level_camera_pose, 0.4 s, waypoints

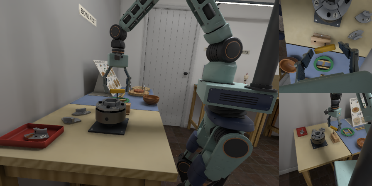R -110 143 661, 1 100 -1, -91 1 -40, 104. Base. Camera 268, 2 22 97, 100 -8 0
R472536415501600499409501460104 B500500500

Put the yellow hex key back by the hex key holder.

R474525415501600499409501459104
